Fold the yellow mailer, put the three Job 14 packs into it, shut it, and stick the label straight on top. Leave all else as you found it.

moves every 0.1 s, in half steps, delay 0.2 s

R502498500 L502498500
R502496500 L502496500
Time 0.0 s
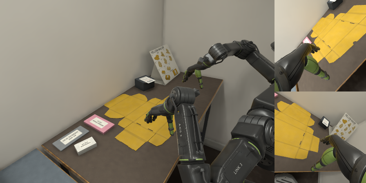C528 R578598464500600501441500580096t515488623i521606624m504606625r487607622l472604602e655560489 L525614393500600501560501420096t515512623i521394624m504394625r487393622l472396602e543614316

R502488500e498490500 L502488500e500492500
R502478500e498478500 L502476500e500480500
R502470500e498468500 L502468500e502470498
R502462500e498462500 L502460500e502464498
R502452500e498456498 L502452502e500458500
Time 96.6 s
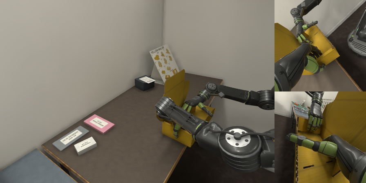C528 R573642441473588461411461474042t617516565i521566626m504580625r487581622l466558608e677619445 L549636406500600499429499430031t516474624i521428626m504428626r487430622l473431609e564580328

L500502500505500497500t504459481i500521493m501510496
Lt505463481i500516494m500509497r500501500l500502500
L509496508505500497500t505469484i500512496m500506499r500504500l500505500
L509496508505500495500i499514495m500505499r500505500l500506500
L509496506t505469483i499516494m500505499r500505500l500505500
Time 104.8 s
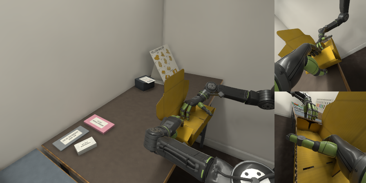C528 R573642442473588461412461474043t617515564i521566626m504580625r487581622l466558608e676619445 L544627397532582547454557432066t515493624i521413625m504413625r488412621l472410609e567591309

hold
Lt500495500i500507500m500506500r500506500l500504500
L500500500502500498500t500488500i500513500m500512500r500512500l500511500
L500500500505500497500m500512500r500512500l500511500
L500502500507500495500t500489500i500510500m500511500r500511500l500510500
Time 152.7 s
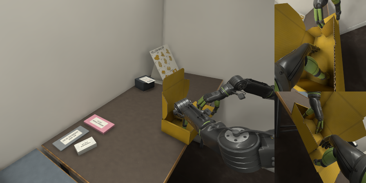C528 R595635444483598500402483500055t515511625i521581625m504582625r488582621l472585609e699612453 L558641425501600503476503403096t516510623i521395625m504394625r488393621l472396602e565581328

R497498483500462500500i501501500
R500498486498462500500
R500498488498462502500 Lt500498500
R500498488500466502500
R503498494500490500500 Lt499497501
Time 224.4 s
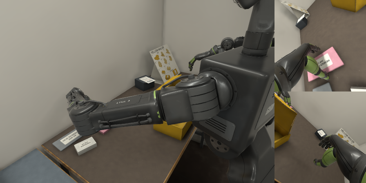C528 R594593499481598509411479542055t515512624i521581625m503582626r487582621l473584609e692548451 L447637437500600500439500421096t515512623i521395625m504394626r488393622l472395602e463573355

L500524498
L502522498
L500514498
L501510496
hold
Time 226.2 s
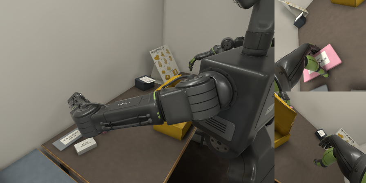C528 R594593499481598509412479542055t515512624i521581625m503582626r487582621l473584609e692548451 L448641438500600500439500421090t515507625i521403625m504400625r488402622l472401605e464575356

Lt500499500i500501500m500501500r499500500l500504502
Lt500492502i500505501m500502500r500501500l500504502
Lt500484503i500508501m500504500r500502500
Lt500481502i500510501m500505500l500502501
L500498498t500484502m500505500r500503500
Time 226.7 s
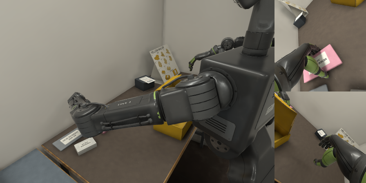C528 R594593499481598509411479542055t515512624i521581625m503582626r487582621l473584609e692548451 L447642437500600500439500421086t515505625i521404626m504404625r488405621l472406607e464575356

Lm500506500r500504501
L500492498i499509501
L500486498
L500468498r500503500
L502450498e492476490
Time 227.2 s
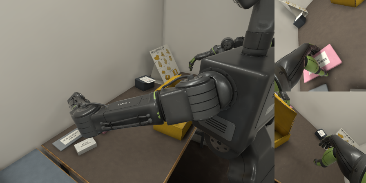C528 R594593499481598509411479542055t515512624i521581625m503582626r487582621l473584609e692548451 L447640437500600500439500421082t516502626i521405626m504405625r487406622l472407608e464575356

L504434499e488464490
L507422495
L509420494
L509418494
L507438493
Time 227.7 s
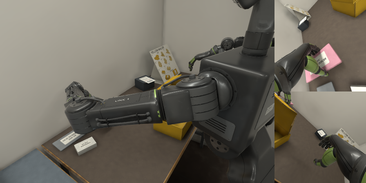C528 R594593499481598509411479542055t515512624i521581625m503582626r487582621l473584609e692548451 L449621436499600500439499421082t516502626i520405626m504405625r487406622l472407608e461567351

hold
L500494498
Lt498485501i501508501
hold
hold
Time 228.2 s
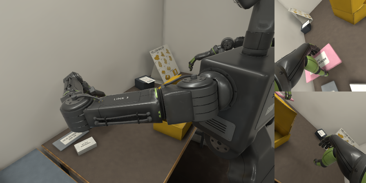C528 R594593499481598509411479542055t515512624i521581625m503582626r487582621l473584609e692548451 L449616436500600500439500421082t516502626i521405626m504405625r487406622l472407608e460564350

hold
L502496498
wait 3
L500496498 B496502499
B486508495
L501494494502500500500 B473515490
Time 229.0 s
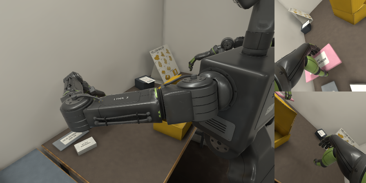C528 R594593499481598509411479542055t515512624i521581625m503582626r487582621l473584609e693548450 L449616436500600500439500421082t515502625i521405626m504405625r487406622l472407608e460564349

B461521486
B454525483
L501496494 B451527482
Lt500486502i500508501 B452526482
B459522485
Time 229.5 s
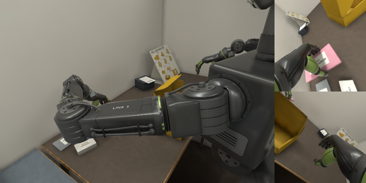C528 R603592476482598510414479546055t515512624i521581625m503582626r487582621l473584609e700548420 L455615421500600500435500424082t515502625i521405626m504405625r487405622l472407608e462564331

B469517488
B482510493
hold
hold
hold
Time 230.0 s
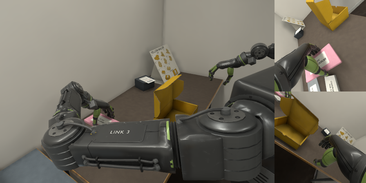C528 R610592456482598511416479550055t515512624i521581625m503582626r487582621l473584609e703548401 L460615407500600501432500427082t515502625i521405626m504405625r487406622l472407608e463564321

hold
hold
hold
hold
hold
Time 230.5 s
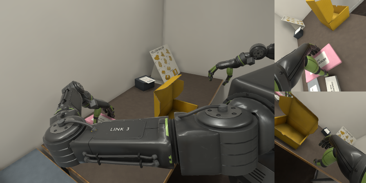C528 R610593457482598511416479550055t515512624i521581625m503582626r487582621l473584609e703548401 L460616408500600500432500427082t515502625i521405626m504405625r487406622l472407608e462564321

hold
hold
L524496490500484500500
L547494484500468500500
L556494479502462500500
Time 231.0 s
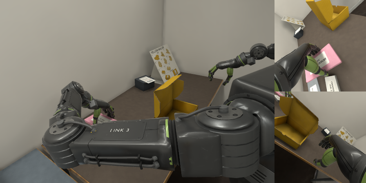C528 R610593457482598511416479550055t515512624i521581625m503582626r487582621l473584609e703548401 L460616408500600500433500426082t515502625i521405626m504405625r487406622l472407608e462564319

L558494482502462500500
L558494484500462500500
L557494486500464498500
L556492483502464498500
L556492483500462498500
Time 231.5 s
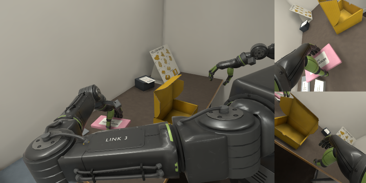C528 R610593457482598511416479550055t515512624i521581625m503582626r487582621l473584609e703548401 L475615404499600500463499407082t515502625i521405626m504405625r487406622l472407608e461561306

L558494482498462498500
L556494483500462500500
L556494483500462500500
L556494483500462500500e500504520
L553496485500462500500e502506533
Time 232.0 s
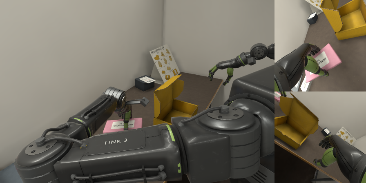C528 R610593457482598511416479550055t515512624i521581625m503582626r487582621l473584609e703548401 L490614399500600500498500400082t515502625i521405626m504405625r487406622l472407608e461561305

L556494483500462500500
L556494483500462500500
L555496485498464500500
L561494490498466500500
L568494496500468500500
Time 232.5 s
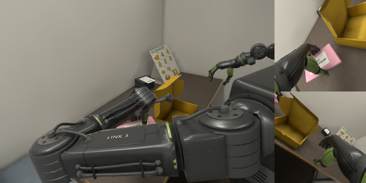C528 R610593457482598511416479550055t515512624i521581625m503582626r487582621l473584609e703548401 L506614396500600500534500406082t515502625i521405626m504405625r487406622l472407608e462565316

L580494506500480500500e536520606
L591496516498492502500e547518614
L599494524498496502500e560520618
L603494526500498500500e571502616
L598494533500498500500e574472611
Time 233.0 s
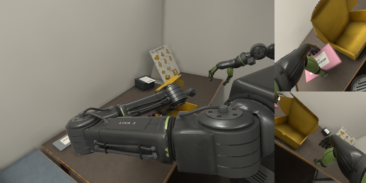C528 R610593457482598511416479550055t515512624i521581625m503582626r487582621l473584609e703548401 L527613398500600500552500414082t515502625i521405626m504405625r487406622l472407608e473571345

L588494542502496502500e575444603
L575496558509492508500e585450592
L562496572516488513500e590472577
L551496582522486514500e591492561
L543496591524486516500e589512548
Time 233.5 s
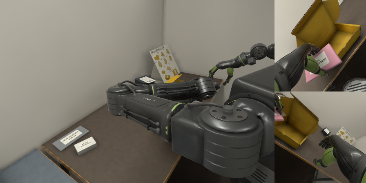C528 R610593457482598511416479550055t515512624i521581625m503582626r487582621l473584609e703548401 L552612411496600504556506417082t515502625i521405626m504405625r487406622l472407608e495562371

L540498594524486516500e589536536
L537502592522486516500e590542528
L513518563508484503500e557544510
L484534532494482491500e517542495
L468542519487480483500e500534490
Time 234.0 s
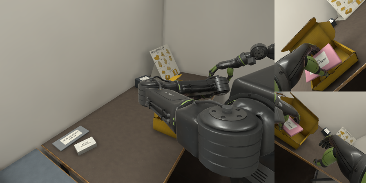C528 R610593457482598511416479550055t515512624i521581625m503582626r487582621l473584609e703548401 L563613436481596520565528429082t515503625i521405626m504405625r487406622l472407608e517570380

L467544516485480481500e499526492
L480550511487486483500
L491556505488490486500
L496562499490492488500
L496560499492494488500
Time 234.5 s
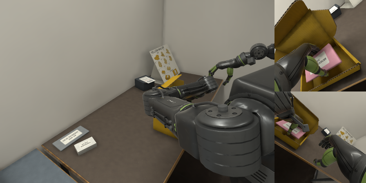C528 R610593457482598511416479550055t515512624i521581625m503582626r487582621l473584609e703548401 L557627441493600505578509439082t515502625i521405626m504405625r487406622l472407608e518578378

L496542499
L496522497498498498500
L499512496
L501510496
L500506498
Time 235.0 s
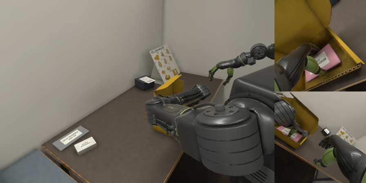C528 R610593457482598511416479550055t515512624i521581625m503582626r487582621l473584609e703548401 L557639441500600499581500442082t515502625i521405626m504405625r487406622l472407608e519584376

hold
hold
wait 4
L497498495
hold
L498498498
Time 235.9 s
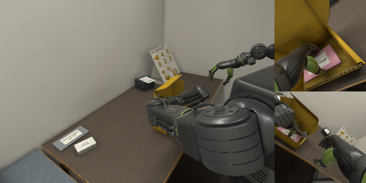C528 R610593457482598511416479550055t515512624i521581625m503582626r487582621l473584609e703548401 L557641441500600499581500442082t515503625i521405626m504405625r487406622l472407608e519584375

L500496498
Lt500490501i499506500m500503500
Lt500497500i500502500m500501500r500501500
L498498498t500501500i500499500m500499500r500499500l500499500
Lt500503500i500496501m500497500r500496500l500497499
Lt500504499i500495500m500495500r500495500l500495498
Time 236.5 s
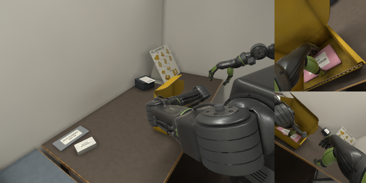C528 R610593457482598511416479550055t515512624i521581625m503582626r487582621l473584609e703548401 L557641441500600499581500442083t515504625i521405626m504405625r487406621l472407608e519585375

Lt500506498i500492498m500489500r500492500l500492496
Li500494498r500493500l500492496
Lt500504499i500493498r500493500l499493496
Ll499494497
Lt500501500
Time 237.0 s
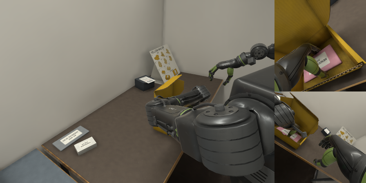C528 R610593457482598511416479550055t515512624i521581625m503582626r487582621l473584609e703548401 L556641441500600500581500442096t515510623i521399626m504394625r487396622l473400605e519585375

hold
hold
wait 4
L500496498
L498488500e497488504
L496480501
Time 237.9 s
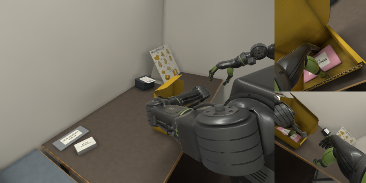C528 R610593457482598511416479550055t515512624i521581625m503582626r487582621l473584609e703548401 L556641441500600499581500442096t515512623i521395624m504393625r487393622l472396602e519585375

L494478501
L496474499502500500500
L498456498506504503500
L501438496507506507500
L503428496508506512500
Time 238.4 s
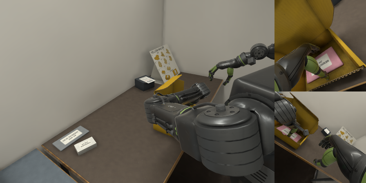C528 R610593457482598511416479550055t515512624i521581625m503582626r487582621l473584609e703548401 L556635442499600501581501441096t515512623i521395624m504393625r487393622l472396602e517581377

L504430489508508512500e498462514
L507436459506512509500
L507444426503514505500
L500458409500506498500e461470493
L489472403497494495500e458454495
